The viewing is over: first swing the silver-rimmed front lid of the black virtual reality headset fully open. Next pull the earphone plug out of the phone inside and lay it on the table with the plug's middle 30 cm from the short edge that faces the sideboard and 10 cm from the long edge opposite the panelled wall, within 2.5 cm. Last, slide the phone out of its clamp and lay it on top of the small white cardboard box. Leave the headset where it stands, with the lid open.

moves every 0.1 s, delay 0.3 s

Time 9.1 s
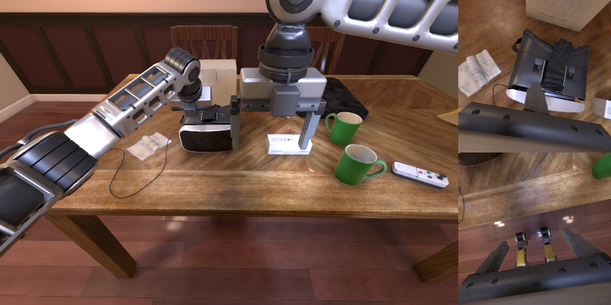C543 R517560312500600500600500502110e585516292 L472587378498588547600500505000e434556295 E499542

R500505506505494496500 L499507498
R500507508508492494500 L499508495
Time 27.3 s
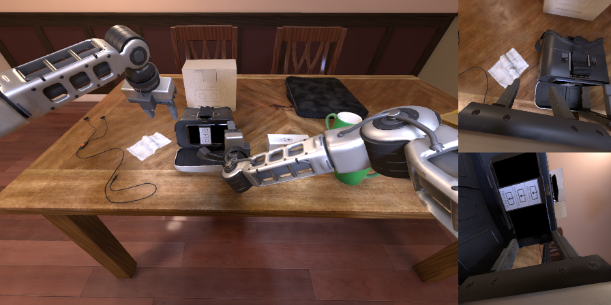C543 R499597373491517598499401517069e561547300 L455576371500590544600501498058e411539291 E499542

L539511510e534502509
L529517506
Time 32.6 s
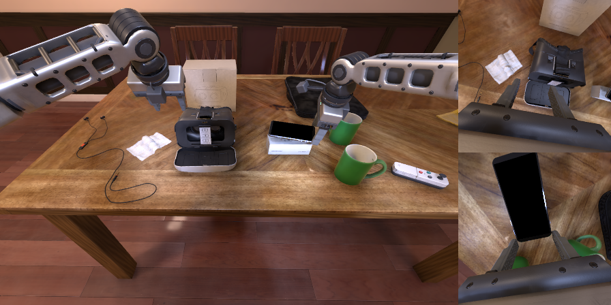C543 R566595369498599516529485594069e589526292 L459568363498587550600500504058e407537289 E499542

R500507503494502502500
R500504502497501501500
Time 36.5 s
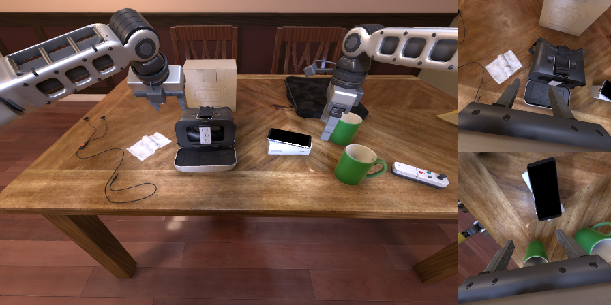C543 R565582358495600501533500594086e592520290 L459568363498587550600500504058e407537289 E499542

hold
hold
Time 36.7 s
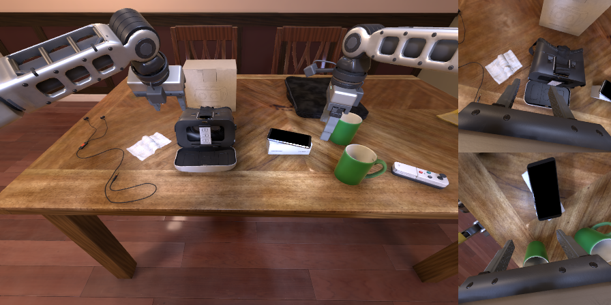C543 R565582358495600501533500594086e592520290 L459568363498587550600500504058e407537289 E499542

done
